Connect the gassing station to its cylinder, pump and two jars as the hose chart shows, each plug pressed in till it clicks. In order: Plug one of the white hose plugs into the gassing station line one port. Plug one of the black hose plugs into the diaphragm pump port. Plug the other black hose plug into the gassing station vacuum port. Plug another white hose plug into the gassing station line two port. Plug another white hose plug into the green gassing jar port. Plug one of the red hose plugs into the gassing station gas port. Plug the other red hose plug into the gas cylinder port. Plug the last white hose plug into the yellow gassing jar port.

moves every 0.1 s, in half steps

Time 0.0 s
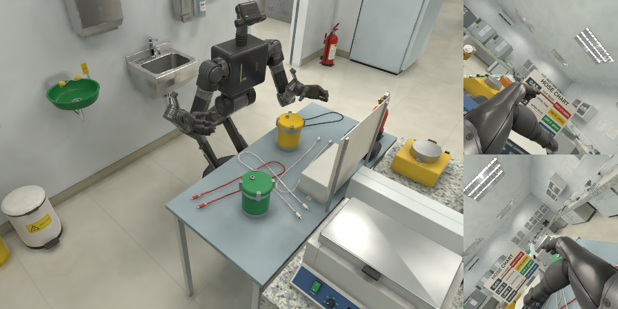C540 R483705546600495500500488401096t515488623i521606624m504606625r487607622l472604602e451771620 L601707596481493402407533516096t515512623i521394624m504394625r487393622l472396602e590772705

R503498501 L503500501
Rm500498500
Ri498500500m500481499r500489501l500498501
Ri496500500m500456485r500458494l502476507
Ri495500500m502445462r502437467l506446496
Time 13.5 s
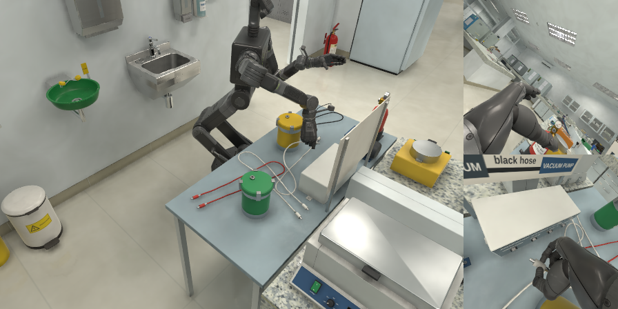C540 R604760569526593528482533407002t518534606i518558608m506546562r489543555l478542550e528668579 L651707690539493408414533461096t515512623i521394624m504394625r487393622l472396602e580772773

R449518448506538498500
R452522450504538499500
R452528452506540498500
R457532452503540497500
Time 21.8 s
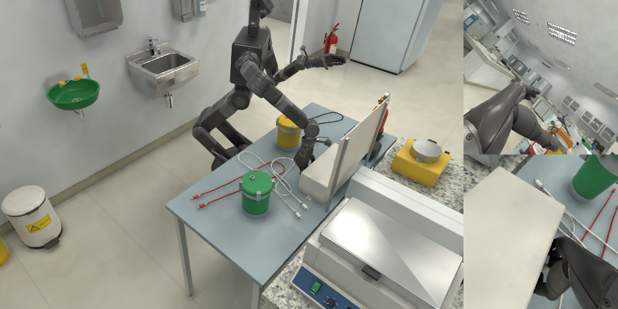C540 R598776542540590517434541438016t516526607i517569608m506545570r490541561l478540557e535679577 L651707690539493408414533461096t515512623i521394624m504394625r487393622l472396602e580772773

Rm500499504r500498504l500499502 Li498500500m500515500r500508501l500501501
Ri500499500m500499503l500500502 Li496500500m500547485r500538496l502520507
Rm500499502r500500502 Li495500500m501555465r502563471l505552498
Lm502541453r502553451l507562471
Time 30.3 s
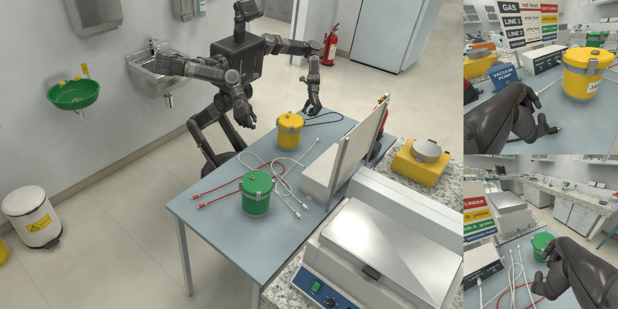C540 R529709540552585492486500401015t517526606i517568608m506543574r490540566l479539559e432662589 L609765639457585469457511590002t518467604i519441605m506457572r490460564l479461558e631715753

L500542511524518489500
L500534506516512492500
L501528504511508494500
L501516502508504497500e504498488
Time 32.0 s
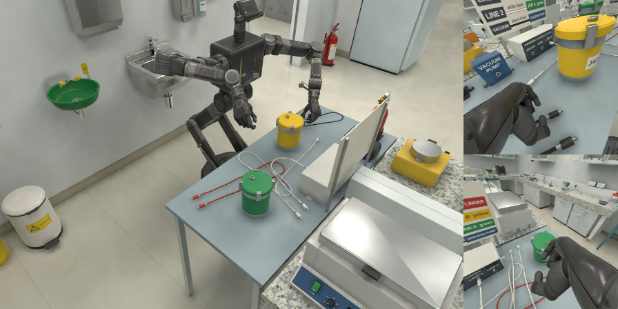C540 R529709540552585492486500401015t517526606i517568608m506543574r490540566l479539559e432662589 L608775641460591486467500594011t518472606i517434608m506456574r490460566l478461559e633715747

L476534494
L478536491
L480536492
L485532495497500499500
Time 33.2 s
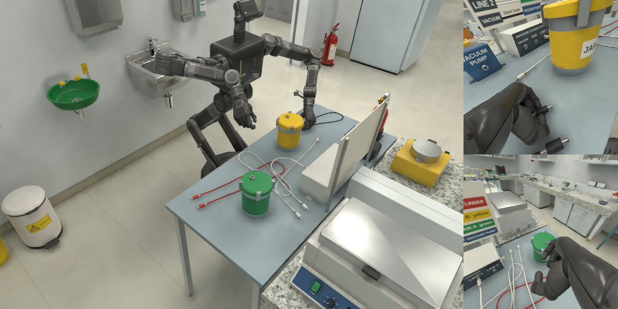C540 R529709540552585492486500401015t517526606i517568608m506543574r490540566l479539559e432662589 L603785639460591485467501594005t518469605i518441607m506456574r490460566l478461559e631723744

Lt502484493i503513492m500500497r500500497l501500497
Lt502479489i504517488
Lt502481490i503516489m500500497r500500497l501500497
Lt502480490i503518489m500500497r500500497
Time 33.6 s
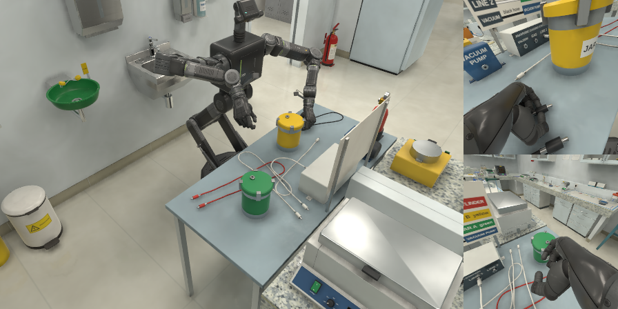C540 R529709540552585492486500401015t517526606i517568608m506543574r490540566l479539559e432662589 L603786639460591485467501594001t518465604i519442606m506456570r490460562l479461556e631723744

Lt502481490m500500497l500500498
Lm500500497r500500497l500500498
Lm500500497l500500498
L501492502501498502500
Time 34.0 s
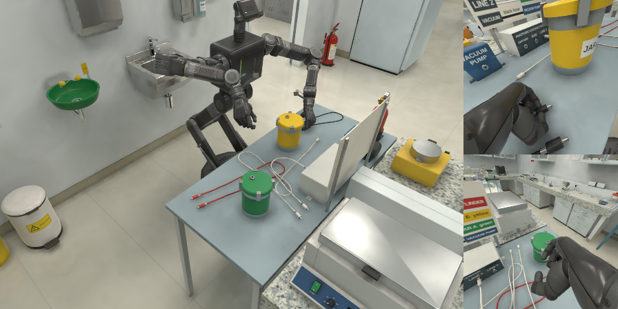C540 R529709540552585492486500401015t517526606i517568608m506543574r490540566l479539559e432662589 L603786639460591485467501594001t518465605i519442607m507456566r490460559l479461553e631723744

L503478501501492502500m500500497r500499498l500499498
L504464499501484504500t503483490i504518490m500500497r500499498
L506460498505474507500t502487493i503514493r500499498l500499498
L511464494505466509500t501491495i502510495m500499498r500499498
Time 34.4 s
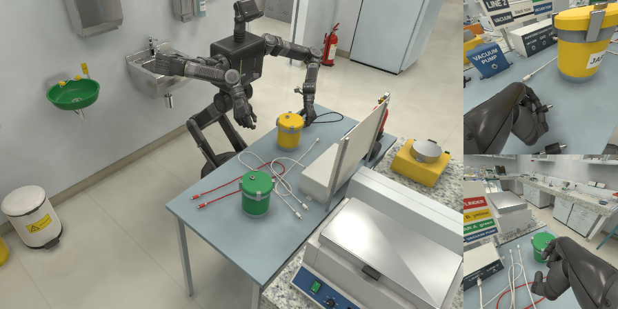C540 R529709540552585492486500401015t517526606i517568608m506543574r490540566l479539559e432662589 L604779639459590482454497589001t518465606i518442607m507456563r490459557l478460551e631722745

L519470489503462509500t501492496i502509495l500499499
L524478485503460509500m500499499r499499499
L526484484505460509500r499498499l500499500e502506482
L529488481505460509500
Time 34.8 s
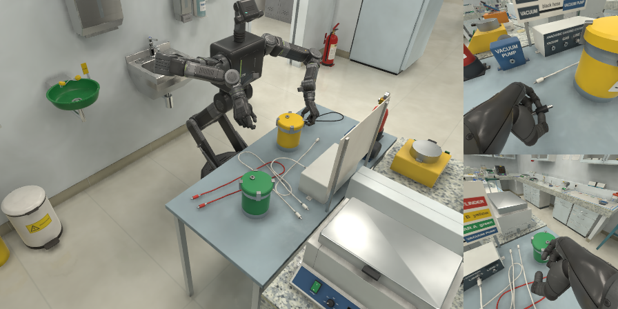C540 R529709540552585492486500401015t517526606i517568608m506543574r490540566l479539559e432662589 L609775635460588473432491573002t518466606i519442608m507455562r490457556l478458551e631724744

L533490479505460509500
L533494479503460509500
L531494480503460509500
L531496480505460509500
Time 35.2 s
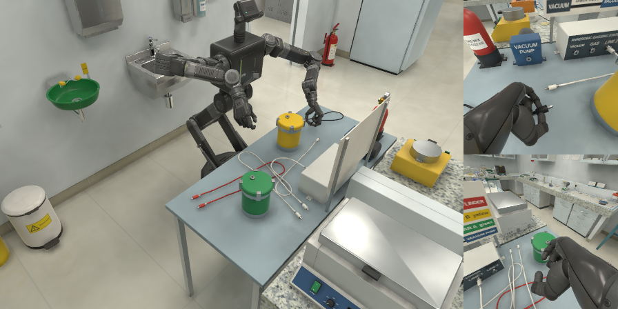C540 R529709540552585492486500401015t517526606i517568608m506543574r490540566l479539559e432662589 L616774631463586465415484551002t518466606i519442608m507455562r490457556l478458551e631726739

L532496477505460509500
L532498477505460509500
L532498477505460509500e498506460
L533498479505460509500e497504458
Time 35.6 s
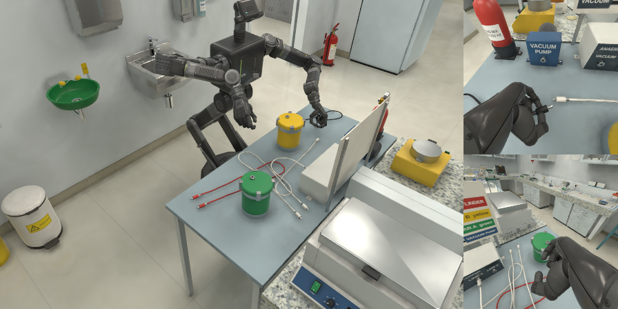C540 R529709539552585492486500401015t517526606i517568608m506543574r490540566l479539559e432662589 L622774626468585458406477525002t518466606i519442608m507455562r490457556l478458551e630729731

L533498479505460509500e497504456
L530500478503460509500e495508457
L530500478503460509500
L530500478505462509500
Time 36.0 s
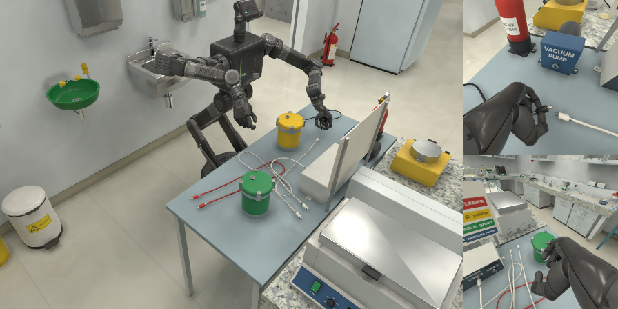C540 R529709539552585492486500401015t517526606i517568608m506543574r490540566l479539559e432662589 L629774621475584453405470497002t518466606i519442608m507455562r490457556l478458551e629730722

L532500477505460509500
L532500477505460509500
L532500477505460509500
L533500479505460509500
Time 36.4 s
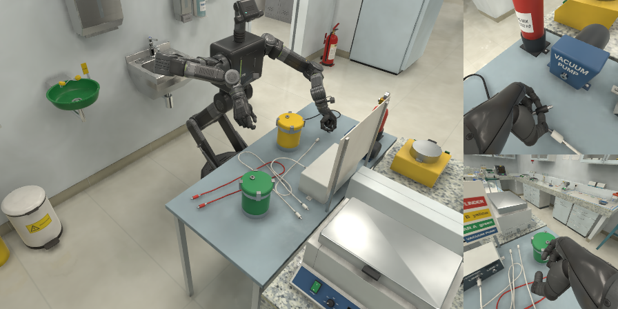C540 R529709539552585492486500401015t517526606i517568608m506543574r490540566l479539559e432662589 L636774616482585450411464470002t518466606i519442608m507455562r490457556l478458551e627731712

L532500477505460509500
L530502478503460508500e487492447
L530504478503460508500
L527504481505464507500
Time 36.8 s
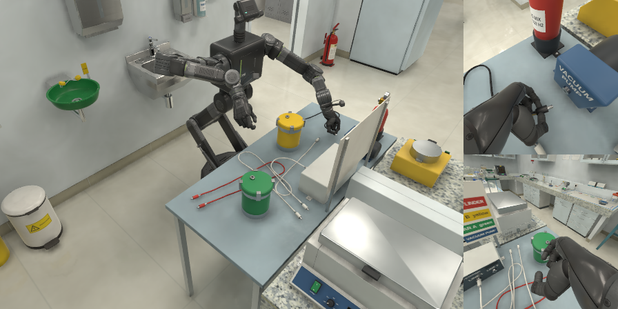C540 R529709539552585492486500401015t517526606i517568608m506543574r490540566l479539559e432662589 L642775611491585449425460447002t517466606i519442608m507455562r490457556l478458551e625730702

L522504483505468507500
L518504485502474506500
L517506487501482504500t502491496i501509496
L514504491501490502500
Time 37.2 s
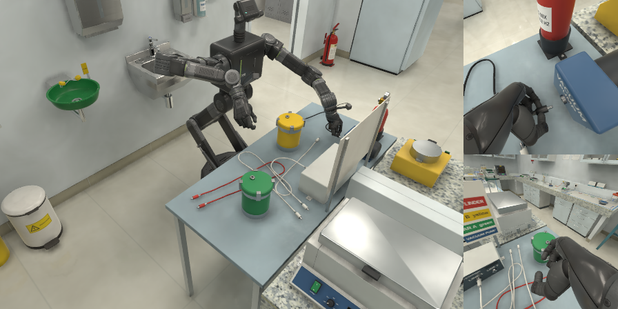C540 R529709539552585492486500401015t517526606i517568608m506543574r490540566l479539559e432662589 L646777608496586450437459434002t517466606i518442608m507455562r490457556l478458551e621729694

hold
Li502509495
L499498503500500500500
hold
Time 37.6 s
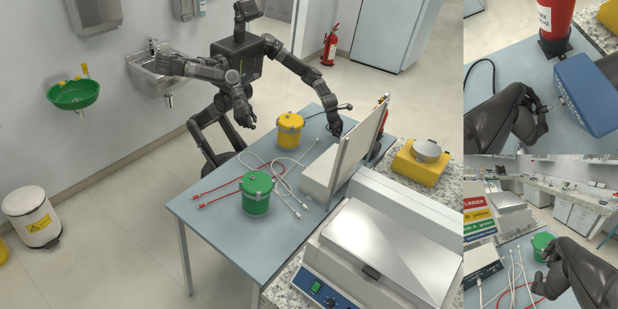C540 R529709539552585492486500401015t517526606i517568608m506543574r490540566l479539559e432662589 L647777607497586450437459434002t517466606i519442608m507455562r490457556l478458551e621729692

hold
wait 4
L500496504
hold
hold
